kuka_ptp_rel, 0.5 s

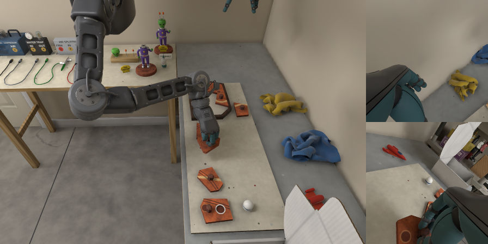R joints 0 61 -23 117 18 -92 101, 426 -436 97, 0 0 -100, 42 -91 0, 13, tips 15 28 124, 24 53 125, 6 58 125, -10 42 56. L joints 89 23 -74 105 57 -97 75, 533 3 412, 0 0 -100, -100 0 0, 96, tips 15 12 123, 21 -106 124, 4 -106 125, -13 -107 122. Torso joints 595. Base. Camera 362 -1014 762, -4 71 -71, 100 6 0

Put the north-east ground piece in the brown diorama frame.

R: PTP_REL {A1 4.39, A2 4.59, A3 -9.11, A4 6.03, A5 2.46, A6 25.47, A7 -30.08}
R: GRIP(0.0)
L: PTP_REL {A1 0.03, A2 -0.02, A3 0.02, A4 -0.06, A5 0.01, A6 0.00, A7 -0.04}
